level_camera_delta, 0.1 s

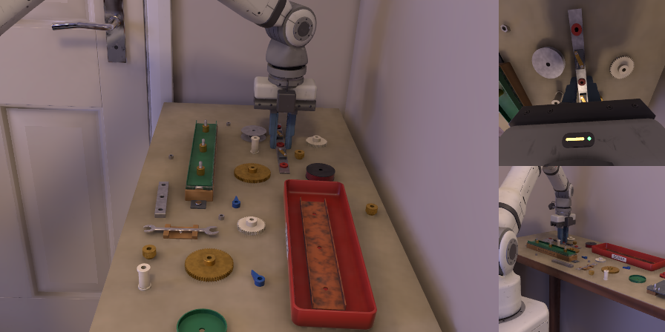R 80 432 928, 0 100 1, 100 0 2, 18. Base. Camera 444, 2 47 89, 100 -5 0

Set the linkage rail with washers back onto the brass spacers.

R501494499500500500482 B500500500
